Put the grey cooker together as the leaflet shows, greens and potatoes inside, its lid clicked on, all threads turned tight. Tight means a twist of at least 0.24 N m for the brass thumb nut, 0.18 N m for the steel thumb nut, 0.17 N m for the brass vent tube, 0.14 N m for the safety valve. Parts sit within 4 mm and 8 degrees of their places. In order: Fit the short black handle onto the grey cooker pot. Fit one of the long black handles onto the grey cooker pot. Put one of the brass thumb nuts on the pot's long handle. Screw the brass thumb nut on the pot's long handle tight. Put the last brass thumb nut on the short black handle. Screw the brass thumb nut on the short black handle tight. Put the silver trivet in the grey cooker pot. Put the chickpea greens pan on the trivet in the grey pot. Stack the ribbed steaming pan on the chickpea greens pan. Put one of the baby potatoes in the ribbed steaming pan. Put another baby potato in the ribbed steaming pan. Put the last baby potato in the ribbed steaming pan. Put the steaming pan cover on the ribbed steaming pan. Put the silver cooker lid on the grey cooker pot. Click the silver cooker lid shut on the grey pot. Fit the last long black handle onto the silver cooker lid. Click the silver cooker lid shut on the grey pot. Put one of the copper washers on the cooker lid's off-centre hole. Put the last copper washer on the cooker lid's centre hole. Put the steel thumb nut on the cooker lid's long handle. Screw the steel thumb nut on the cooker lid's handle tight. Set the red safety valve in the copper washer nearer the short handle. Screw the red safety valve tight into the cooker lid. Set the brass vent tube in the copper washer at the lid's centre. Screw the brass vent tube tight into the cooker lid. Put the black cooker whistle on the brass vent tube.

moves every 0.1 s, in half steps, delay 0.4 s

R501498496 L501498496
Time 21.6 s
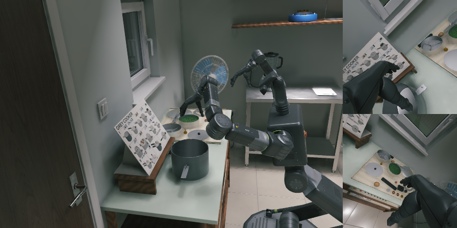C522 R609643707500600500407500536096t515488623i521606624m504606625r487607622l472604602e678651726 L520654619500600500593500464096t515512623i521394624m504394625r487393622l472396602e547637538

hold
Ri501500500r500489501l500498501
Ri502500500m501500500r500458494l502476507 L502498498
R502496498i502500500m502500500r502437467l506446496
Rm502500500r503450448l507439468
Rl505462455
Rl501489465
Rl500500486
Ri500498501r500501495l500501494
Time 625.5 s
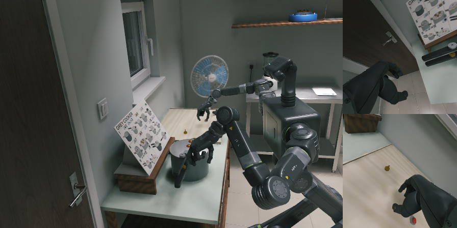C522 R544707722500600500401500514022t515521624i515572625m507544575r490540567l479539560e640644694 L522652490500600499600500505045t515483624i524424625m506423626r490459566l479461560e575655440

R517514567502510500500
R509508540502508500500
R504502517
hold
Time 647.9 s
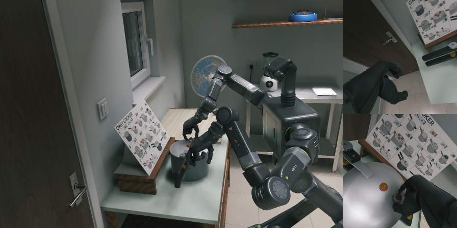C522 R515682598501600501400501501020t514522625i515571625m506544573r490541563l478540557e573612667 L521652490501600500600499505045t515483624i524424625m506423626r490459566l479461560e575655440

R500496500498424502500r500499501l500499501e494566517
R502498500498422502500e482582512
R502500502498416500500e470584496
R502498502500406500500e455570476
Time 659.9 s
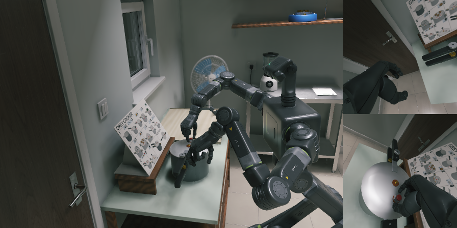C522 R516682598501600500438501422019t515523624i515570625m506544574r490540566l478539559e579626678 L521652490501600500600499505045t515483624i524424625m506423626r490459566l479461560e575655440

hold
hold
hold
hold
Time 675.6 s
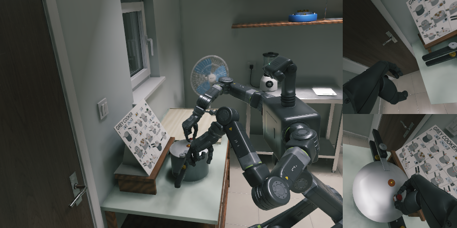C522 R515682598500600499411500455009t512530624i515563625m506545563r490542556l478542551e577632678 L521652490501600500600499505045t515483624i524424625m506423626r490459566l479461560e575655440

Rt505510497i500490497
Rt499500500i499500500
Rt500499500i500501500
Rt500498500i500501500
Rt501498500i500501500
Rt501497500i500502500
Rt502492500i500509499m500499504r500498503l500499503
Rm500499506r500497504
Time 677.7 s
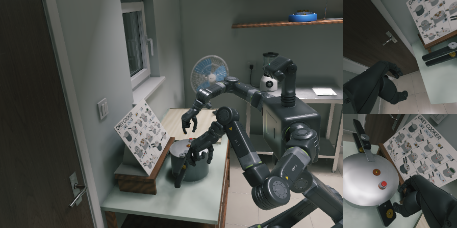C522 R514679617500600499405500468017t515524623i516570624m506543574r490540566l479539559e587633684 L521652490500600500600500505045t515483624i524424625m506423626r490459566l479461560e575655440

R495538610500522500500
R495538610500522500500
R493538608502522502500
R495538608502522500500
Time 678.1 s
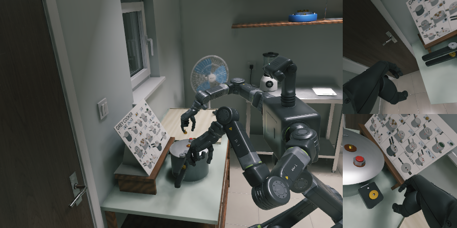C522 R513688640500600500401500483022t515521625i515573626m506544575r490540566l479539560e599638690 L521652490501600500600500505045t515483624i524424625m506423626r490459566l479461560e575655440

R495538610502522500500
R493536608500522500500
R493538610500524500500
R496538606502522502500
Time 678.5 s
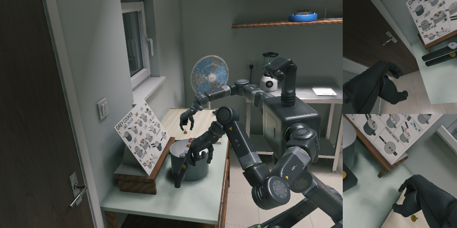C522 R511696663500600500400500499022t515521625i515573626m506544575r490540566l479539560e608642693 L521652490500600500600500505045t515483624i524424625m506423626r490459566l479461560e575655440

R496536602502522502500
R497528584502518500500
R496520560502512500500
R497510536502508500500
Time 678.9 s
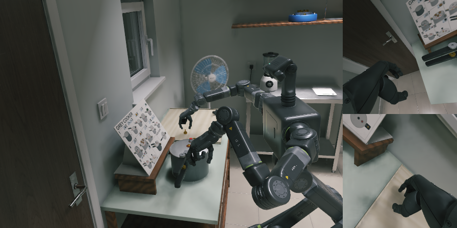C522 R510705686501600499401501515022t515521625i515573626m506544575r490540566l479539560e610643694 L521652490500600500600500505045t515483624i524424625m506423626r490459566l479461560e575655440

R500502514
hold
hold
hold
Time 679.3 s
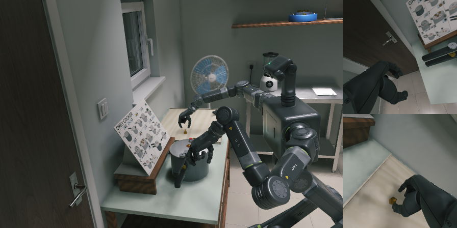C522 R509711702500600500403500526022t515521625i515573626m506544575r490540566l479539560e609645693 L521652490500600499600500505045t515483624i524424625m506423626r490459566l479461560e575655440

hold
hold
hold
hold
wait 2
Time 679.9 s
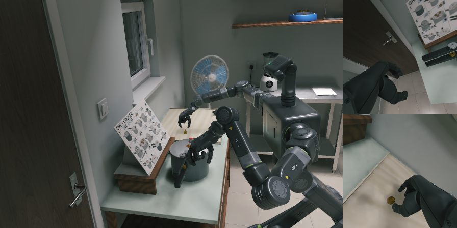C522 R509711703500600500404500527022t515521625i515573626m506544575r490540566l479539560e608645693 L521652490501600499600500505045t515483624i524424625m506423626r490459566l479461560e575655440

hold
R501496496
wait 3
R501500496500498500500
R503504496
R505508497500496500500
R504508499
R502508498
R502508498e496492501
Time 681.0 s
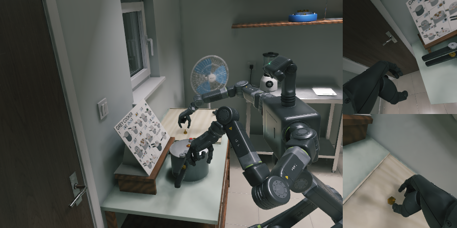C522 R509711702500600500404500526022t515521625i515573626m506544575r490540566l479539560e608645693 L521652490501600499600500505045t515483624i524424625m506423626r490459566l479461560e575655440

R502508498e496494499
R500506498
R500510498
R500508498
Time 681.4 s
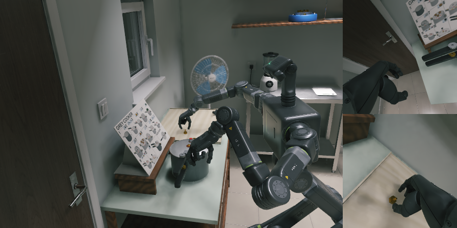C522 R509714702500600500403500525022t515521625i515573626m506544575r490540566l479539560e608645693 L521652490501600499600500505045t515483624i524424625m506423626r490459566l479461560e575655440

R502508498
R502508498
R502510498
R500508498
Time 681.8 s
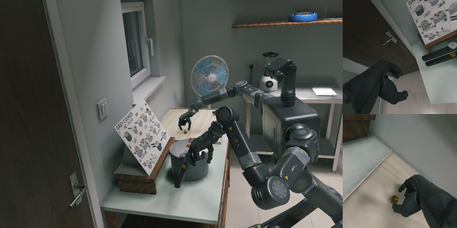C522 R509716702500600500403500525022t515521625i515573626m506544575r490540566l479539560e607644693 L521652490501600499600500505045t515483624i524424625m506423626r490459566l479461560e575655440

R500508498
R502508498
R502508498
R502508498
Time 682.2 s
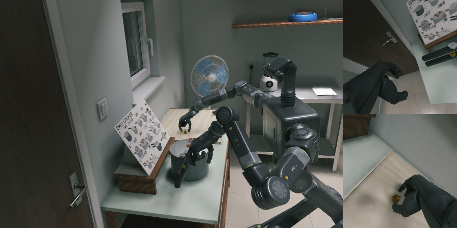C522 R509718702500600500403500525022t515521625i515573626m506544575r490540566l479539560e607645693 L521652490500600499600500505045t515483624i524424625m506423626r490459566l479461560e575655440

R500506498
hold
hold
hold
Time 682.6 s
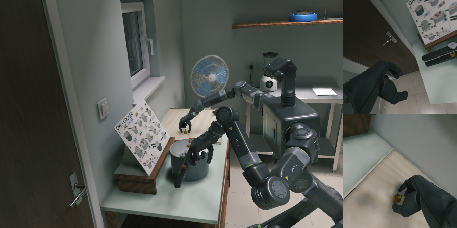C522 R509721702500600500403500525022t515521625i515573626m506544575r490540566l479539560e606645693 L521652490501600499600500505045t515483624i524424625m506423626r490459566l479461560e575655440

Rt500507500i500494500
Rt500512500i500489500
Rt500509500
Rt500505499i500495499m500500499r500500499l500500499
Rt501509497i501491497m500500497r500500497l500500497
Rt501515495i502486495
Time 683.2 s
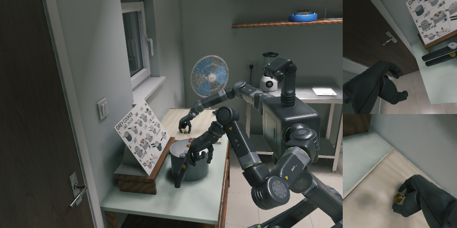C522 R509721702500600500403500525021t515522625i515572626m506544575r490540566l479539560e606645693 L521652490501600499600500505045t515483624i524424625m506423626r490459566l479461560e575655440

Rt501514496i502487496m500500497r500500497l501500497
R502496498i502487496m500500497r500500497l501501498
Rm500500497l501501498
Rm500500497r500500497l500500498
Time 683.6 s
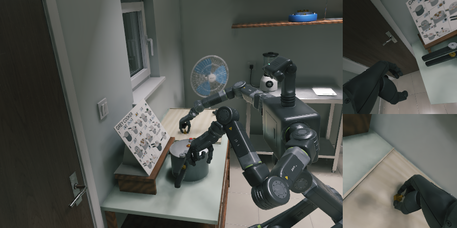C522 R509721702500600500403500525009t515530624i515564625m506544573r490540565l479539559e606645693 L521652490501600499600500505045t515483624i524424625m506423626r490459566l479461560e575655440

hold
R500494498t501514496m500500497r500501497l500500498
R501480494500498500500
R502462484500494500500m500500497r500501498l500501498
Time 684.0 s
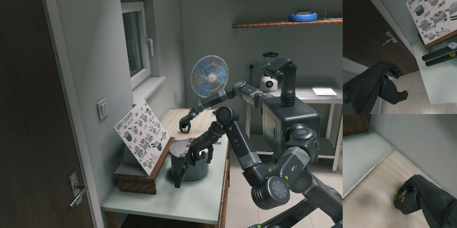C522 R509722702500600500403500525008t515531624i515564625m507544570r490540561l479540555e606645693 L521652490501600499600500505045t515483624i524424625m506423626r490459566l479461560e575655440

R502452456500480502500
R502448426500466500500m500500497r500501498
R501450403500458500500
R500450395500454500500m500501499r500501499l500501499
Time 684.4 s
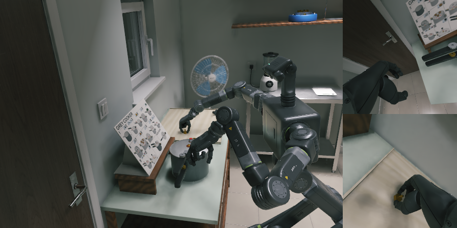C522 R509720702500600500403500525008t515531624i515564625m507544566r490541558l479540553e606645693 L521652490501600499600499505045t515483624i524424625m506423626r490459566l479461560e575655440

R500454393500452500500
R500454393500452500500
R501452391498452500500
R501452391498452500500e471484494
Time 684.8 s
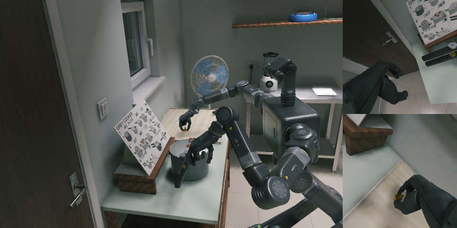C522 R509711689500600500400500505008t515531624i515564625m507544563r490542556l478541552e609644693 L521652490500600499600500505045t515483624i524424625m506423626r490459566l479461560e575655440

R502454393500452500500
R502454395500454500500
R502454393498454498500
R500452393498452500500
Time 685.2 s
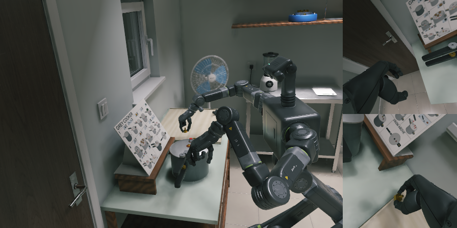C522 R509702667500600500404500471009t515531624i515564625m507545563r490542556l478542551e607643693 L521652490501600499600499505045t515483624i524424625m506423626r490459566l479461560e575655440

R500452393500452500500
R502454393500452500500e437478471
R502454393498452500500e434474465
R502452395498454500500
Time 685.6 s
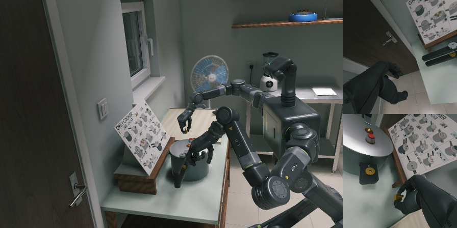C522 R509693646500600500419500441009t515531624i515564625m507545563r490542556l478542551e599640691 L521652490501600499600500505045t515483624i524424625m506423626r490459566l479461560e575655440

R502452393500454500500
R502454393500454500500
R502454393500452500500e427480440
R502458397498454500500e430480434
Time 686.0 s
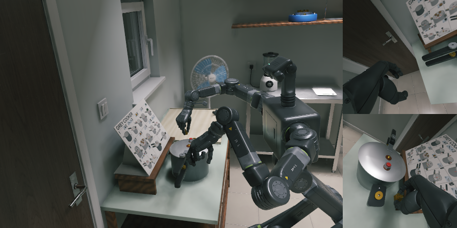C522 R509684624500600500444500417009t515531624i515564625m507545563r490542556l478542551e587636685 L521652490501600499600499505045t515483624i524424625m506423626r490459566l479461560e575655440

R503480406498458500500e436492435
R503504422500464500500e451500445
R502526454500478500500
R502532484
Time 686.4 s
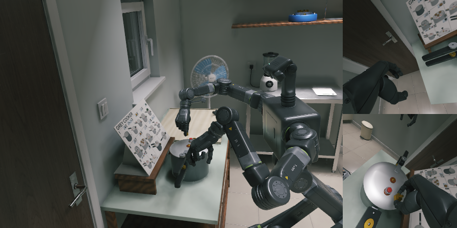C522 R509674602500600501475500403009t515531624i515564625m507545563r490542556l478542551e572632674 L521652490501600499600499505045t515483624i524424625m506423626r490459566l479461560e575655440

R502524500
hold
hold
hold
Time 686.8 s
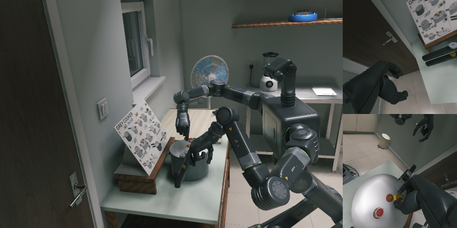C522 R510674586500600500500500400009t515531624i515564625m507545563r490542556l478542551e562631663 L521652490501600500600500505045t515483624i524424625m506423626r490459566l479461560e575655440

hold
hold
R502498502
R501498504
hold
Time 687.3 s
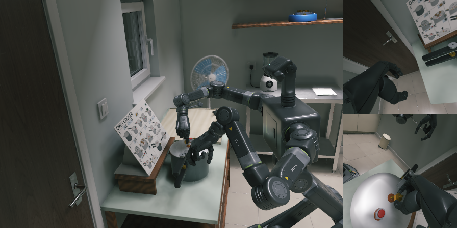C522 R510677585500600500500500400009t515531624i515564625m507545563r490542556l478542551e562633663 L521652490501600500600500505045t515483624i524424625m506423626r490459566l479461560e575655440

hold
hold
hold
hold
hold
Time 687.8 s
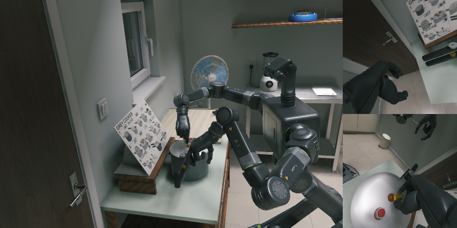C522 R509677586500600500500500400009t515531624i515564625m507545563r490542556l478542551e562633663 L521652490501600500600499505045t515483624i524424625m506423626r490459566l479461560e575655440

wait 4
R506500501
R510502499
R512502500
R512502500
R512504500500500502500
R508506499
R506508501
R504510501
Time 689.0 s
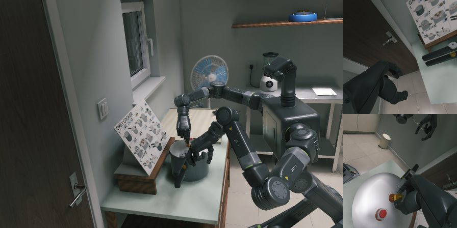C522 R511678586500600500500500400009t515531624i515564625m507545563r490542556l478542551e562633664 L521652490501600500600499505045t515483624i524424625m506423626r490459566l479461560e575655440

R502510500
R502508500
R502506500
hold
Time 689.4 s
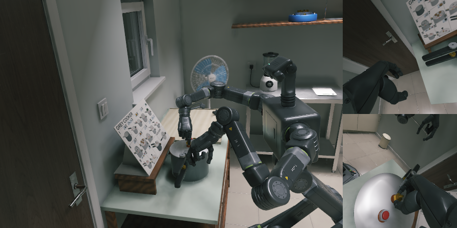C522 R512680586499600500500500400009t515531624i515564625m507545563r490542556l478542551e563634665 L521652490501600500600500505045t515483624i524424625m506423626r490459566l479461560e575655440

hold
R502498500
hold
hold
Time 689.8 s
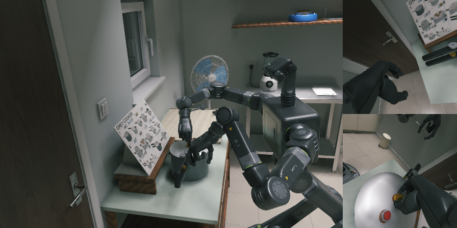C522 R512682585499600500500500400009t515531624i515564625m507545563r490542556l478542551e563635665 L521652490500600500600500505045t515483624i524424625m506423626r490459566l479461560e575655440

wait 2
Rt503514496r499501500
R502498500500506500500t503519493i503482494
R502498500500520500500t504527489i504475490
R502498500500538500500
R502498500500560500500i505474490e525466522
R502498502500576500500
R502498502500582500500i505474489
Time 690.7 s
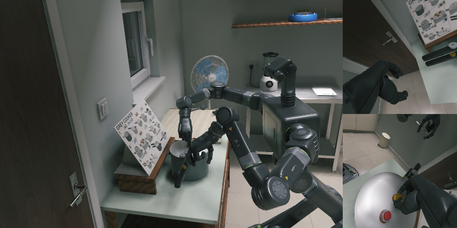C522 R512681585500600500497500400008t515531624i515564625m507545563r490543556l478542551e563635665 L521652490501600500600499505045t515483624i524424625m506423626r490459566l479461560e575655440

R502498502500582500500
R502500502500580500500
R504500503500584500500e494476485
R504500503502590500500
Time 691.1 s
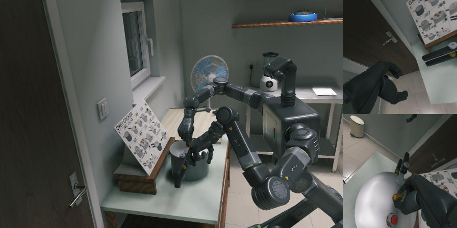C522 R512682585500600500454500411007t516532624i515564625m507545563r490543556l478542551e568629669 L521652490500600500600500505045t515483624i524424625m506423626r490459566l479461560e575655440

R504500503502598500500
R504500503500608500500
R504500503500616500500t501525490e449470414
R504500503502620498500
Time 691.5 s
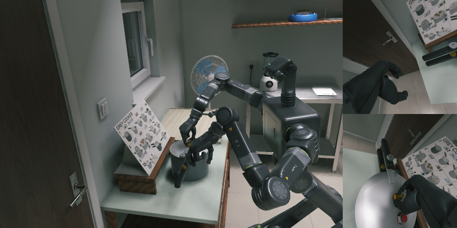C522 R512682585500600500413500451007t516533623i515565625m507545563r490543556l478542551e569622668 L521652490501600500600499505045t515483624i524424625m506423626r490459566l479461560e575655440

R504498503502622498500
R506500503502622498500e455494397
R506500503502622498500e470474391
R507500505502620498500e484464393
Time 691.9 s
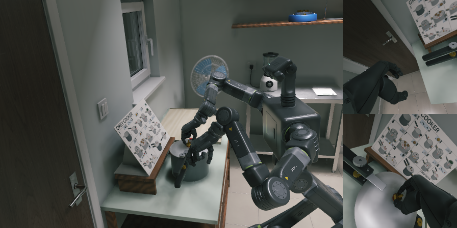C522 R512682585500600500403500525007t516532624i516564625m507545563r490543556l478542551e561617656 L521652490501600500600499505045t515483624i524424625m506423626r490459566l479461560e575655440

R508498503500616500500t500521493i503478492e488478408
R506498503500578500500t500508498i501492498e491500448
R506496503498536500500t499500500i500501500
Rt499500499i500502500
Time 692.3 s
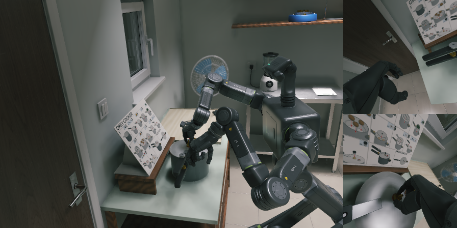C522 R512682585500600500456500590008t517532624i516564625m507545563r490543556l478542551e553614635 L521652490501600500600499505045t515483624i524424625m506423626r490459566l479461560e575655440

R506498503t499500499i500502500
Rt499500499i500503500
Rt499496500i500505500m500500501r500500501l500500501
Rt499494500i500504500m500499505r500498503l501498503
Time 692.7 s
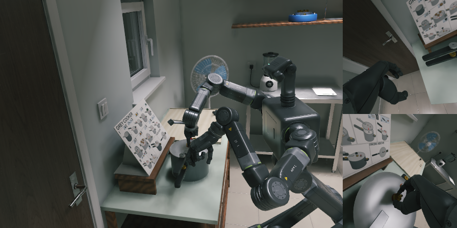C522 R512681585499600500502500600011t517529624i516565625m507545563r490543556l478542551e551611623 L521652490501600500600499505045t515483624i524424625m506423626r490459566l479461560e575655440

Rt499494500m500500506r501497504l501497504
R502498502500500500500t499497500m499500506r500500505l500499504
Ri499500500m499500505r500500504l500499503
Rm500499504r500500502
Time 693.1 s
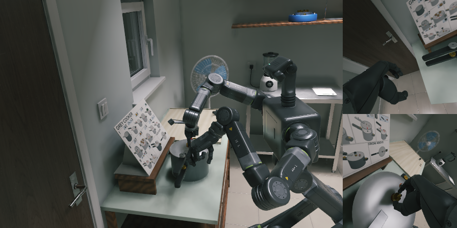C522 R512681585500600500502500600016t516526624i516569625m507545564r490543557l478542552e551611623 L521652490500600500600500505045t515483624i524424625m506423626r490459566l479461560e575655440

Rm500499504r500500502l501500502
Rm500500502r500500502l501500502
Rm500500501r500500502
Rr500500502l500500502
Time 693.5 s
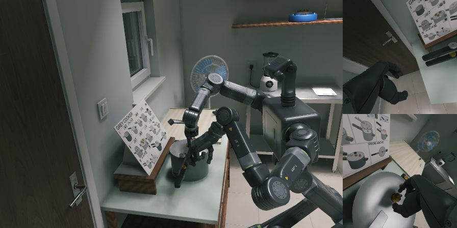C522 R512681585500600500502500600020t515522624i515571625m506544571r490541562l478539556e551611623 L521652490501600500600499505045t515483624i524424625m506423626r490459566l479461560e575655440

R502498500500480500500
R502498502500440500500r500499501
R502498502500406500500e521476551
R504496503498392500500
R504498503498388500500e532484579
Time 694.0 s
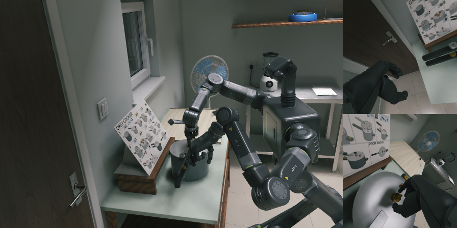C522 R512681585500600500500500600020t515522624i515571625m506544574r490541565l479539559e551611623 L521652490501600500600499505045t515483624i524424625m506423626r490459566l479461560e575655440

R502498502498390500500
R502498502500390500500
R502498500500390502500e541520598
R502498502498392502500
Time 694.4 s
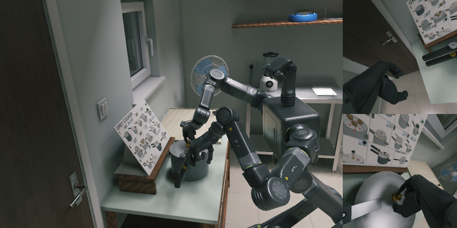C522 R512681585501600500439500579020t515522624i515571625m506544574r490540566l478539560e555608632 L521652490501600500600499505045t515483624i524424625m506423626r490459566l479461560e575655440

R502498502498394500500e543532585
R500498502498400500500
R500498502498412500500
R500498502498420500500e516530532
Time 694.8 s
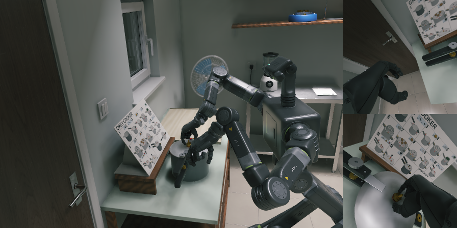C522 R512682585500600501401500513020t515522624i515571625m506544574r490540566l478539560e562609651 L521652490501600500600499505045t515483624i524424625m506423626r490459566l479461560e575655440

R500498500498424500500
R500498498498424500500e495556520
R500496500498424500500e484582516
R502498502498418500500e475598503
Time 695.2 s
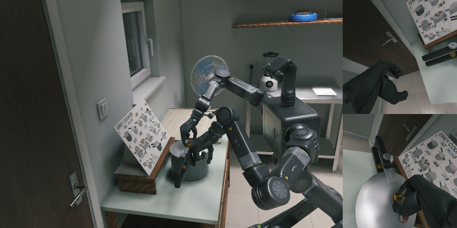C522 R512681585500600501415501447020t515522624i515571625m506544574r490540566l478539560e569616665 L521652490500600500600500505045t515483624i524424625m506423626r490459566l479461560e575655440

R502500502500408500500e463590479
R502500500498414500500
R502498498498446500500
hold
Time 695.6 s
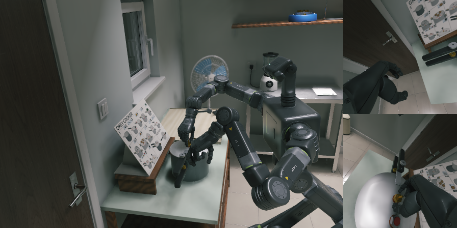C522 R512681585500600500454501411020t515522624i515571625m506544574r490540566l478539560e568627669 L521652490501600500600500505045t515483624i524424625m506423626r490459566l479461560e575655440

hold
hold
hold
hold
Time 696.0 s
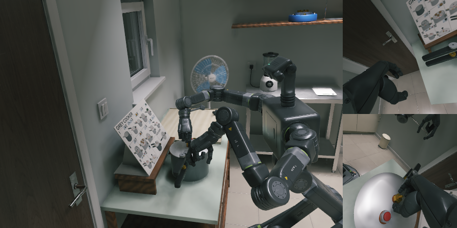C522 R512681585501600500500500400020t515522624i515571625m506544574r490540566l478539560e562640665 L521652490501600500600499505045t515483624i524424625m506423626r490459566l479461560e575655440

hold
hold
hold
R502498502500504502500t499503500i500497500
R502500502500506502500t499504500i500496500
